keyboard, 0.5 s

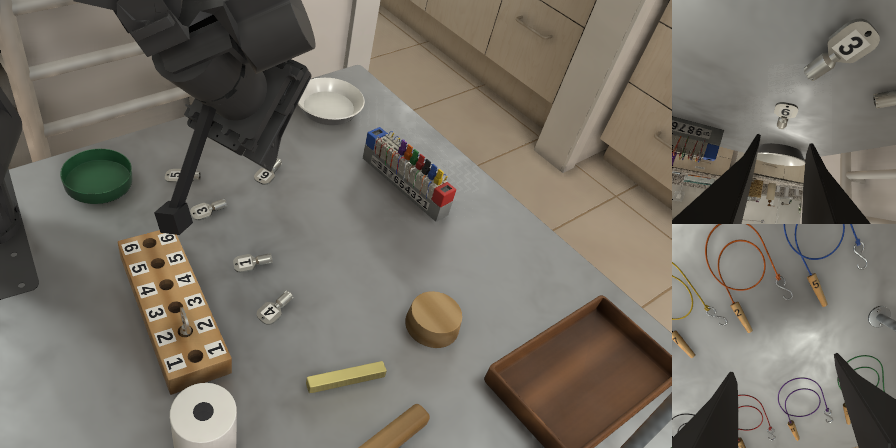R 281 391 81, -3 100 2, -44 -3 90, 75. L -35 464 539, 36 75 56, -84 0 54, 36. Camera 1369, 8 72 69, 99 -11 0

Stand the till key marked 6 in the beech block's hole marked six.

L> d4 f5 w2 l1
